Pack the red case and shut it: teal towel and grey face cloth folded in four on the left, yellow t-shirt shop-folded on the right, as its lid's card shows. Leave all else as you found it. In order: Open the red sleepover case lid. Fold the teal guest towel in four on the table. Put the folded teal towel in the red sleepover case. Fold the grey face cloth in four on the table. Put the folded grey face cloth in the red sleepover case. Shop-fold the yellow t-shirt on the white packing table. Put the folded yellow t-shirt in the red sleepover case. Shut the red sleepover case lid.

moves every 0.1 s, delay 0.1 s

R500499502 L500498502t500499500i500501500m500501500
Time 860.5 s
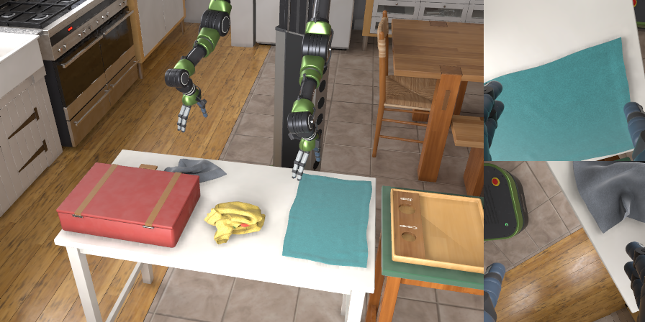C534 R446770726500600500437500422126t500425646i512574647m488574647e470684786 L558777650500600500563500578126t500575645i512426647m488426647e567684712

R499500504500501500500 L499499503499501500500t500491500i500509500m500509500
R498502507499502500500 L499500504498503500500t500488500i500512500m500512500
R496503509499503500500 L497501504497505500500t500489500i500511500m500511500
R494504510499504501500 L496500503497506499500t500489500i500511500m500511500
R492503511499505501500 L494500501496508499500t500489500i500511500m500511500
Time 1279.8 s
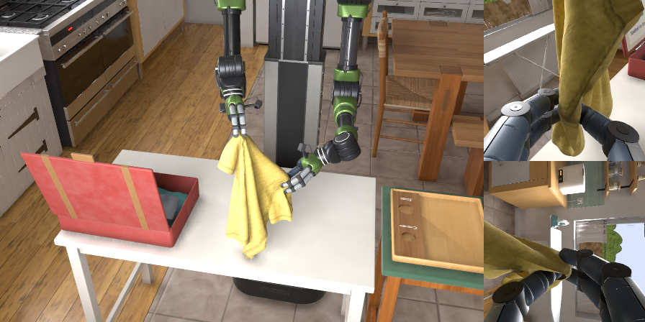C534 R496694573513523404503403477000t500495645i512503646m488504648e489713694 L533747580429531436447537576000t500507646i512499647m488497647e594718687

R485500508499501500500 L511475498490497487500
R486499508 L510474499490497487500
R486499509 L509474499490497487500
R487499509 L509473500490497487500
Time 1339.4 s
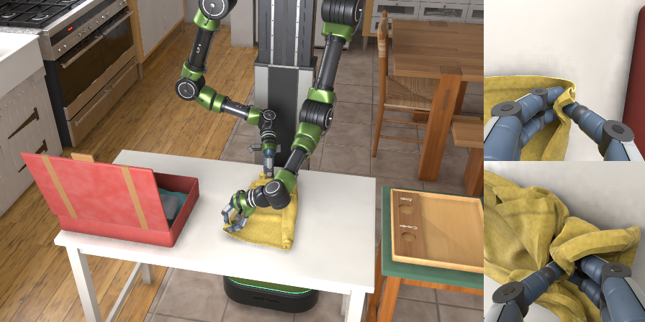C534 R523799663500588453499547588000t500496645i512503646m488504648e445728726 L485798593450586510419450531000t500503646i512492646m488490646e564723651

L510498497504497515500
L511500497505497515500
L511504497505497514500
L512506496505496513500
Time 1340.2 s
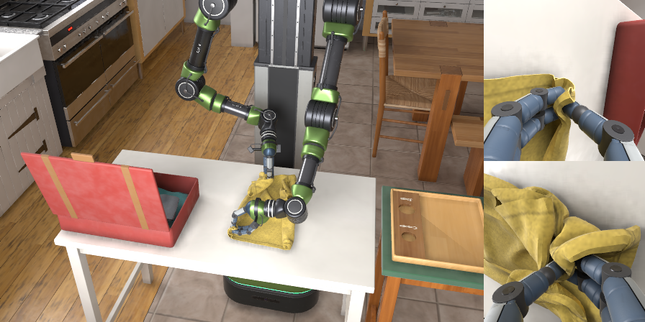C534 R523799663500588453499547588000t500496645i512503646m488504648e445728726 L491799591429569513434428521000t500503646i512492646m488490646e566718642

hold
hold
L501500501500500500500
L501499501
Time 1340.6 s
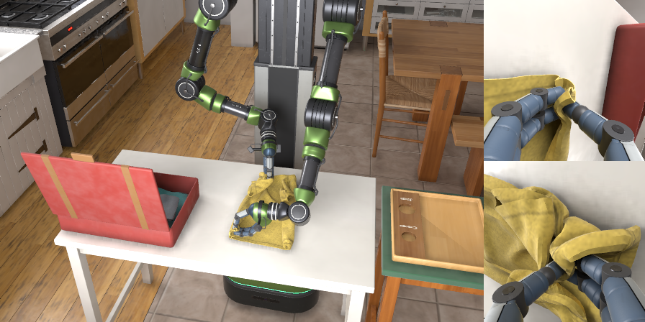C534 R523799663500588453499547588000t500496645i512503646m488504648e445728726 L492800591426567513436426519000t500503646i512492646m488490646e564713636

hold
hold
hold
hold
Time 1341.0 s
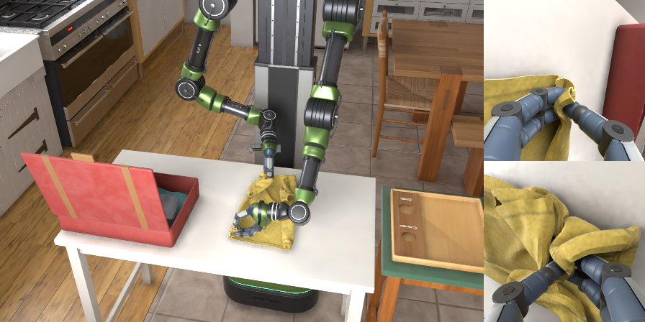C534 R523799663500588453499547588000t500496645i512503646m488504648e445728726 L492801591427567513436426519000t500503646i512492646m488490646e564712634

L502498501499499500500e505511511
L504498500e509518521
L507497500498497501500e513524530
L509495500497497501500
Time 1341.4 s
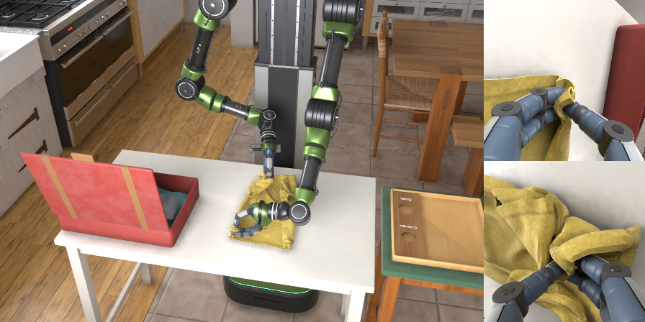C534 R523799663500588453499547588000t500496645i512503646m488504648e445728726 L493800590427567511436426519000t500503646i512492646m488490646e566716639

L511496500497497501500
L511497499
L512499499
L511501499
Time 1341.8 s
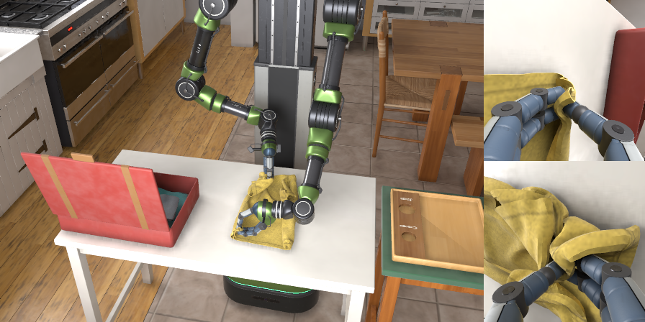C534 R523799663500588453499547588000t500496645i512503646m488504648e445728726 L495800590426567508436426519000t500503646i512492646m488491646e569720645

L510502499
L508503500
hold
hold
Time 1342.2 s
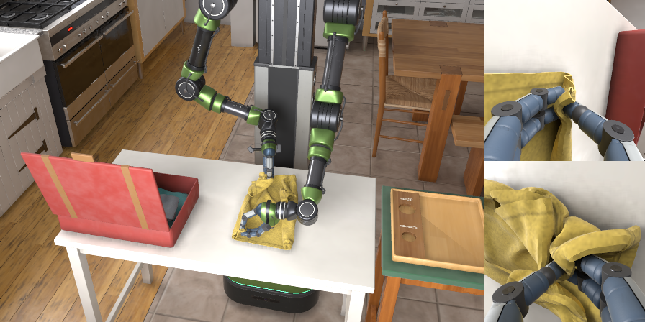C534 R523799663500588453499547588000t500496645i512503646m488504648e445728726 L498800589426567508436426519000t500503646i512492646m488491646e570720645

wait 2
L503499500
L505499499
L508499499500499500500
L509499499
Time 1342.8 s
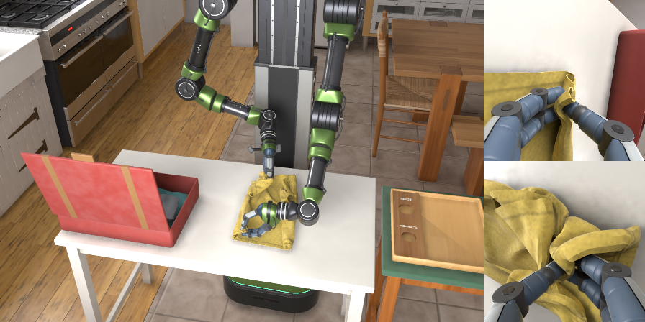C534 R523799663500588453499547588000t500496645i512503646m488504648e445728726 L499801589426567508436426519000t500503646i512492646m488491646e571720644

L510499499
L509499499
hold
hold
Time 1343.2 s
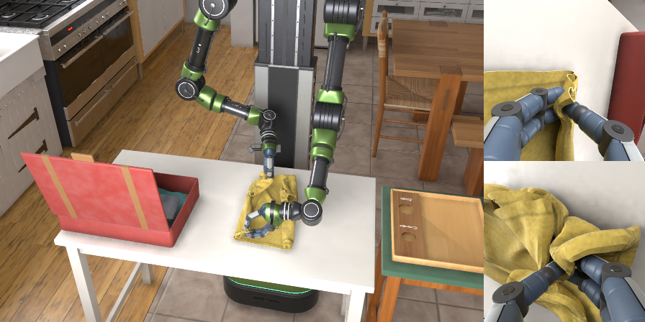C534 R523799663500588453499547588000t500496645i512503646m488504648e445728726 L502801589426567507435426519000t500503646i512492646m488491646e572721645

hold
hold
L501498501t500470479i500523487
L501497500t500480487i500515492m500517492
L502497500t500501496i500499497m500501497
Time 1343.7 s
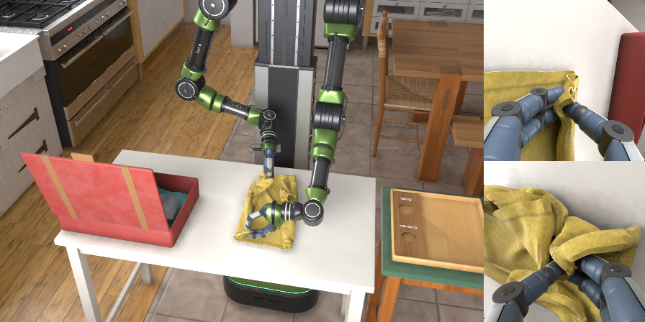C534 R523799663500588453499547588000t500496645i512503646m488504648e445728726 L502800588426567507435426519000t500503646i512492646m488490646e573721645

L502496500t500517500i500488500m500490500
Lt500519501i500486501m500488501
L502496501t500517502i500487502m500488502
L502496501t500507501i500495501m500494501
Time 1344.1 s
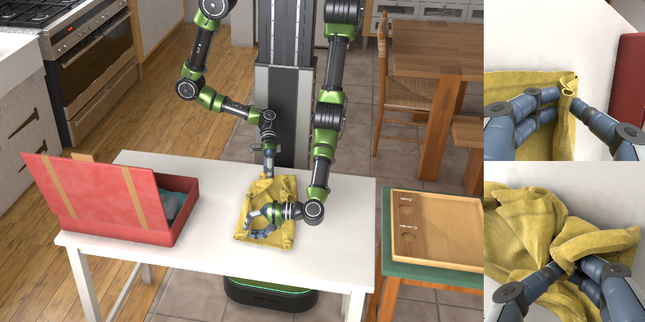C534 R523799663500588453499547588000t500496645i512503646m488504648e445728726 L503800588426567507435426519015t500516645i512484646m488484646e573721646

Lt500501500m500498500
hold
hold
hold
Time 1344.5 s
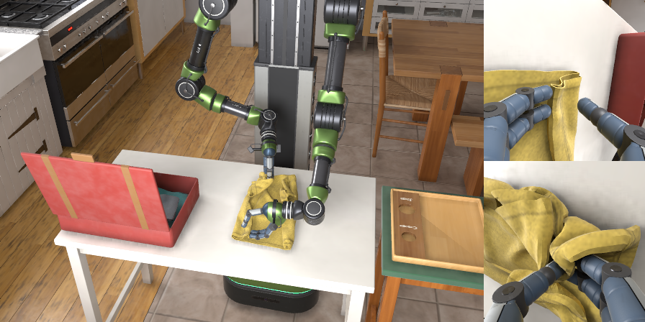C534 R523799663500588453499547588000t500496645i512503646m488504648e445728726 L503799588426567507435426519027t500523646i512479647m488479647e573722647

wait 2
L503499500
L505499500
L509498499
L513498498500501500500
L517497498
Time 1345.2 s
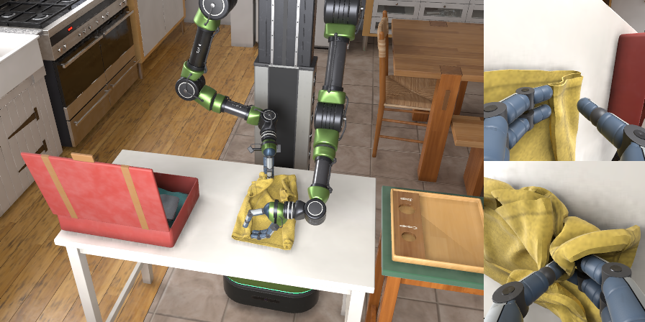C534 R523799663500588453499547588000t500496645i512503646m488504648e445728726 L505799588426567507435426519027t500523646i512479647m488479647e574722647

L520496497
L522494497499500498500
L522492497499500495500
L519489497498500491500
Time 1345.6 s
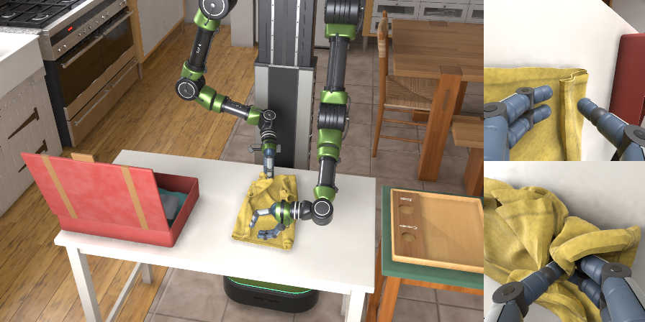C534 R523799663500588453499547588000t500496645i512503646m488504648e445728726 L511798587426567507435427520027t500523646i512479647m488479647e576723648

L517488498498499488500
L514487498497499486500
L512487499497498485500
L512486499497499485500
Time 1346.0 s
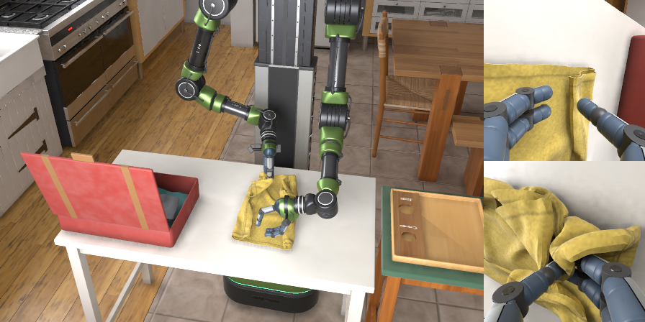C534 R523799663500588453499547588000t500496645i512503646m488504648e445728726 L516795586435576505426435521027t500523646i512479647m488479647e579726655

L512486499497498485500
L513486498497499485500
L514486499498499485500
L515486498497499485500
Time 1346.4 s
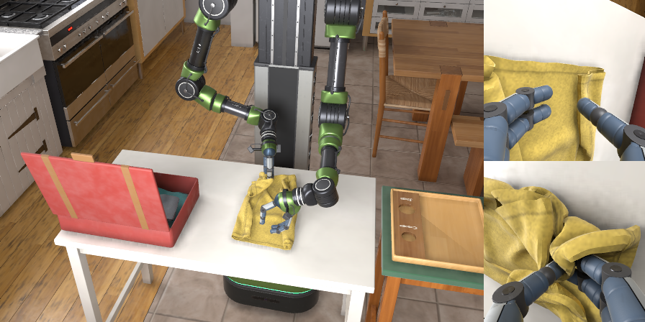C534 R523799663500588453499547588000t500496645i512503646m488504648e445728726 L520791585448585502417449521027t500523646i512479647m488479647e579729661

L515486499498499485500
L515486499497498485500
L515486499497498485500
L515486499497499485500
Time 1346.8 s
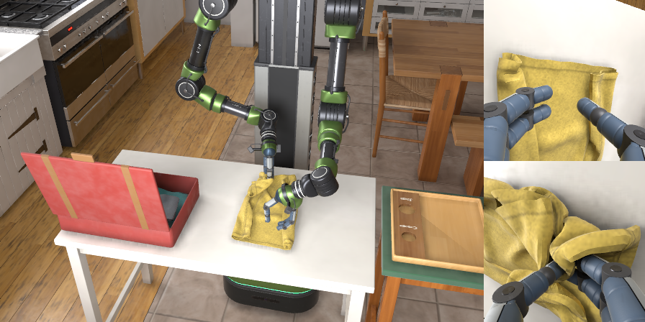C534 R523799663500588453499547588000t500496645i512503646m488504648e445728726 L525787584462592499410463521027t500523646i512479647m488479647e579730664

L514486499498499485500
L513487499498499486500
L511488499498499488500
L509491500498499490500
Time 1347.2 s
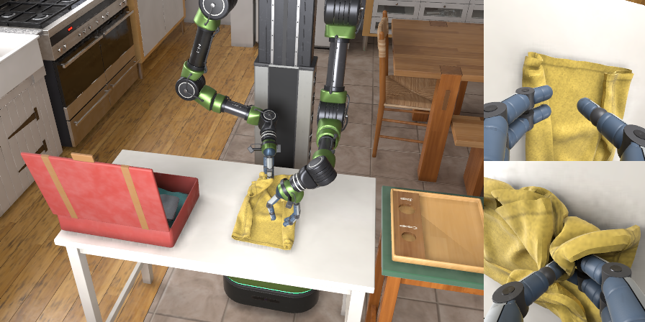C534 R523799663500588453499547588000t500496645i512503646m488504648e445728726 L530783584478597496404479521027t500523646i512479647m488479647e579730666

L506493500499499493500
hold
L502497500500500498500
hold
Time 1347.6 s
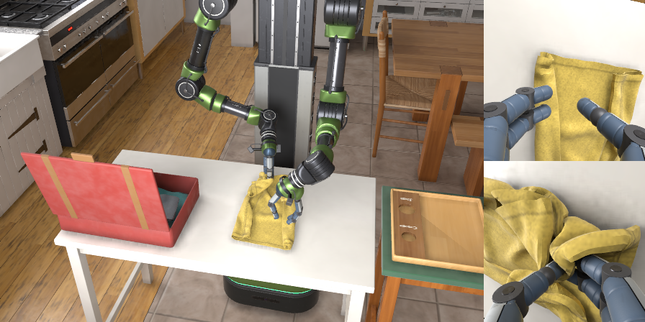C534 R523799663500588453499547588000t500496645i512503646m488504648e445728726 L531782584484599495403485520027t500523646i512479647m488479647e579730666

hold
hold
L501500501500500498500t500504500i500496500m500496500
L501501501500500497500t500508500i500492500m500492500
L502503500500500495500t500507500m500493500
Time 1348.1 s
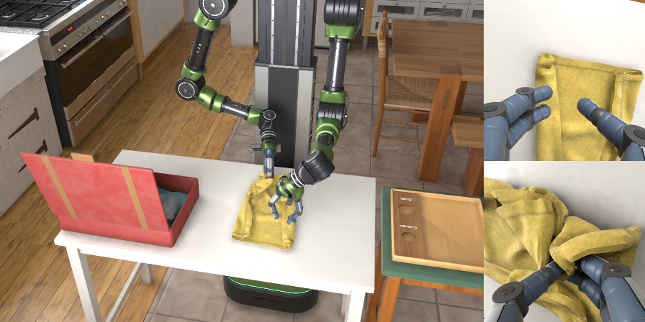C534 R523799663500588453499547588000t500496645i512503646m488504648e445728726 L532781583485599495403486520031t500525646i512477647m488477647e578730666

L502505500500499493500
L502507499500499491500
L503509499500499489500
L503511499500499488500
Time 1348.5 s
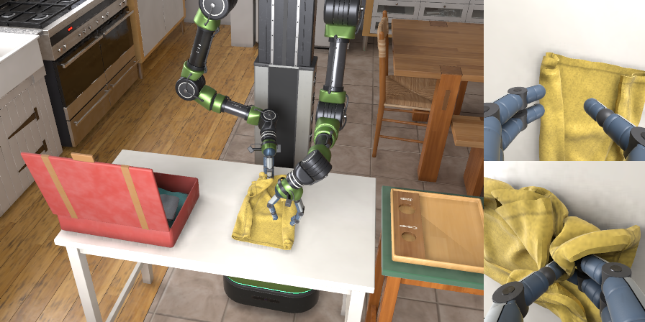C534 R523799663500588453499547588000t500496645i512503646m488504648e445728726 L532783583491599495402492520042t500530646i512471647m488471647e578730665

L503512499500499488500
L503513499500499488500
L503514499500500488500
L504516499500500488500
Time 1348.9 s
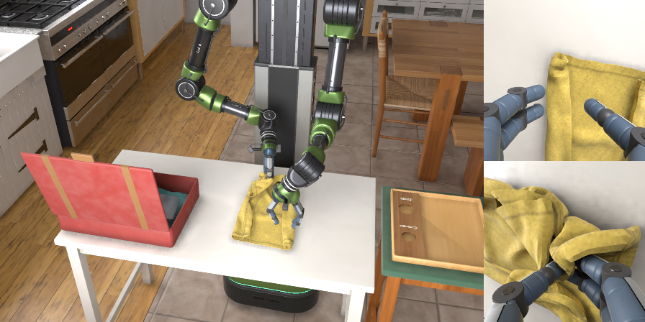C534 R523799663500588453499547588000t500496645i512503646m488504648e445728726 L533787582505600496402505519042t500530646i512471647m488471647e575729663

L504518499500500489500
L504520500500499492500
L503520500499499495500
L503520500
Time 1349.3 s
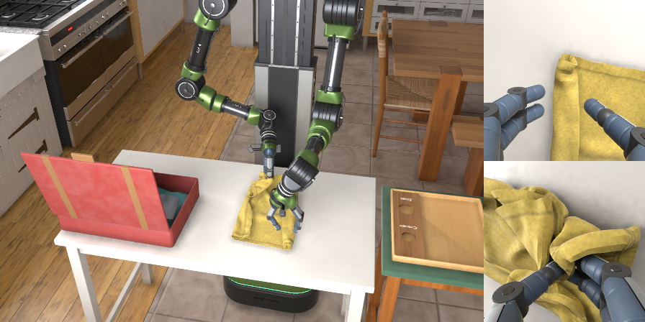C534 R523799663500588453499547588000t500496645i512503646m488504648e445728726 L535793582515599496403516519042t500530646i512471647m488471647e574728661

L502520500499500499500
L502519501
L502517501
L501514501
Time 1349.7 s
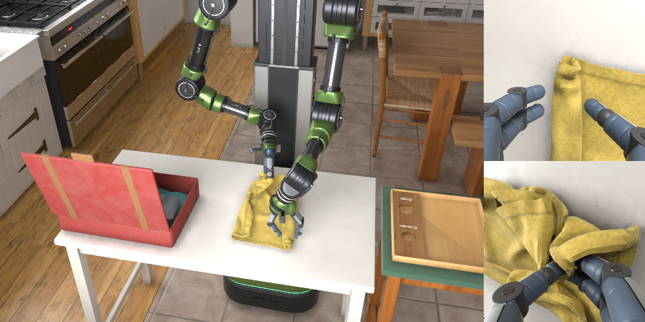C534 R523799663500588453499547588000t500496645i512503646m488504648e445728726 L535799582517598496403518518042t500530646i512471647m488471647e573728661

L501511501
hold
hold
hold
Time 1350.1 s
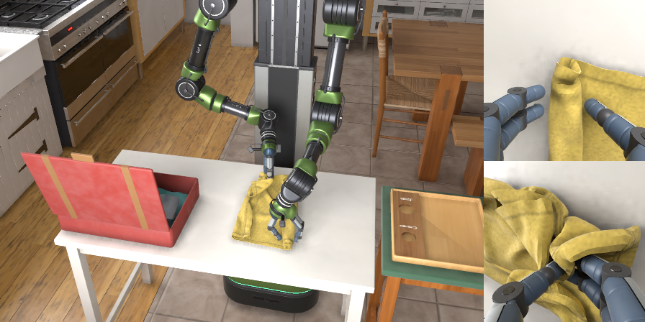C534 R523799663500588453499547588000t500496645i512503646m488504648e445728726 L536802582517598496403517518042t500530646i512471647m488471647e573728661

hold
Lt500494500i500505500m500505500
hold
L500500501t500494500i500506500m500505500
Lt500494500i500506500m500505500
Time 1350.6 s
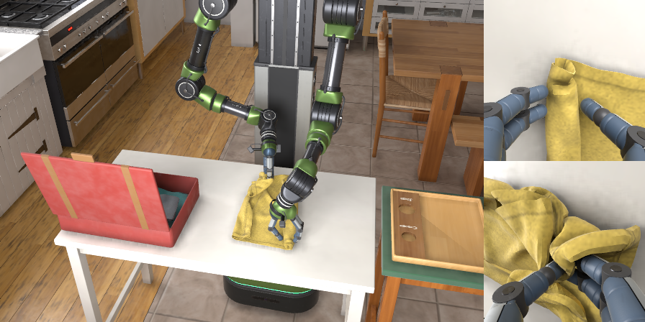C534 R523799663500588453499547588000t500496645i512503646m488504648e445728726 L536802582517598495403517518033t500525646i512475647m488475647e573728661

Lt500494500i500506500m500505500
Lt500494500i500506500m500505500
Lt500494500i500506500m500505500
Lt500494500i500506500m500505500
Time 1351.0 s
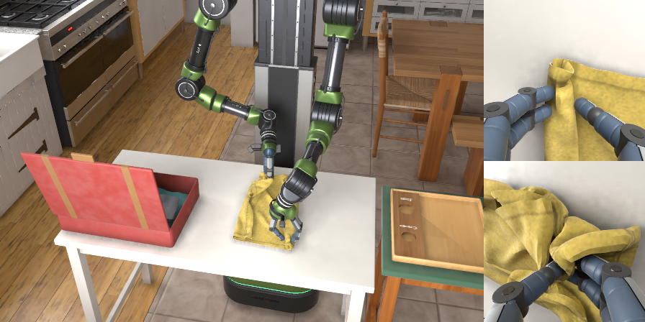C534 R523799663500588453499547588000t500496645i512503646m488504648e445728726 L535803582517598495403517518020t500519646i512482647m488480647e573728661

Lt500494500i500506500m500505500
Lt500494500i500506500m500505500
Lt500494500i500506500m500505500
Lt500494500i500506500m500505500
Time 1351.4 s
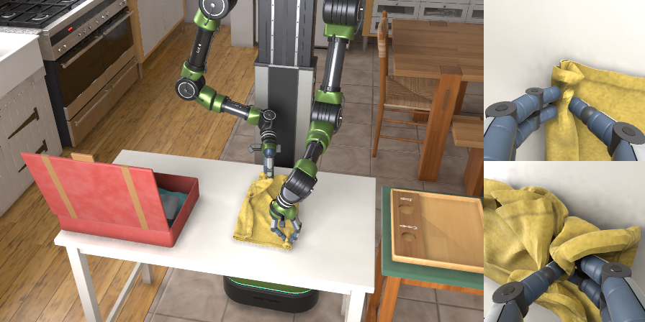C534 R523799663500588453499547588000t500496645i512503646m488504648e445728726 L535803582517598495403517518005t500510646i512489647m488487647e573728661

Lt500494500i500506500m500505500
Lt500494500i500507500m500505500
Lt500494499i500507499m500506500
Lt500497498i500508498m500507499
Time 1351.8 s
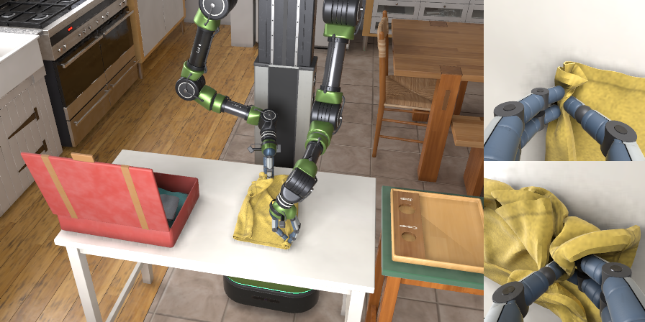C534 R523799663500588453499547588000t500496645i512503646m488504648e445728726 L535803582517598495403517518000t500507647i512492649m488490648e573728661

Lt500497498i500505498m500508499
Lm500508499
Lt500491496i500508496m500507497
Lt500479490i500518492m500515492
Lt500470481i500526486m500523486
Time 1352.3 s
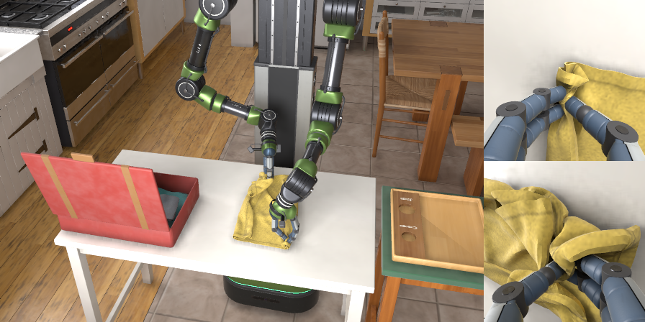C534 R523799663500588453499547588000t500496645i512503646m488504648e445728726 L535803582517598495403517518000t500507647i512494648m488494648e573728661

Lt500467478i500528484m500526485
hold
L500500501
hold
L499501501
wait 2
L499500501
L499501501
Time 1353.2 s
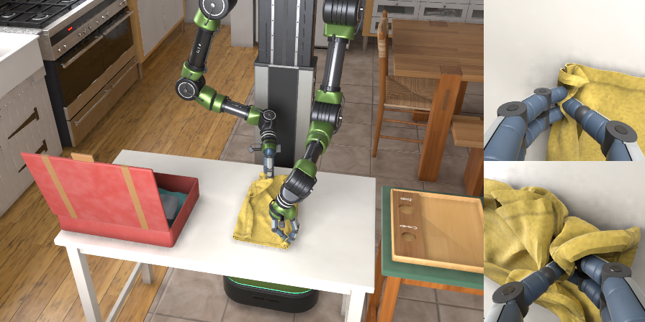C534 R523799663500588453499547588000t500496645i512503646m488504648e445728726 L535803582517598495403517518000t500506646i512495648m488494647e573728660

hold
L499501500
L499501501501500500500
hold
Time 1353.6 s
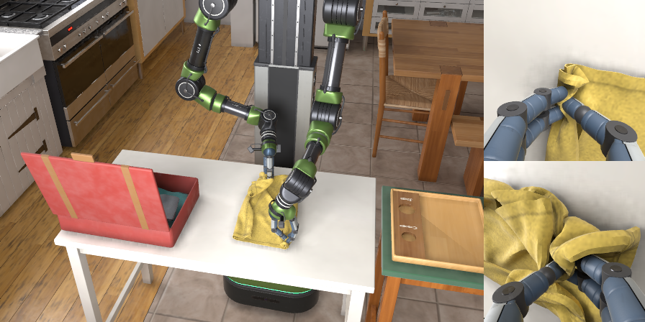C534 R523799663500588453499547588000t500496645i512503646m488504648e445728726 L535803582517598495403517518000t500506646i512495648m488494647e573728660

hold
hold
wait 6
L500499500499500498500
L499497500499500496500
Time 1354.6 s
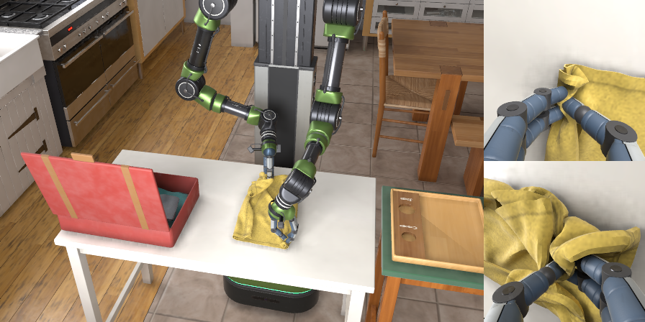C534 R523799663500588453499547588000t500496645i512503646m488504648e445728726 L535803582517598496403517518000t500506646i512495648m488494647e573728660

L498495501498500493500
L496492501497500491500
L495490501496500488500
L493489502496500486500
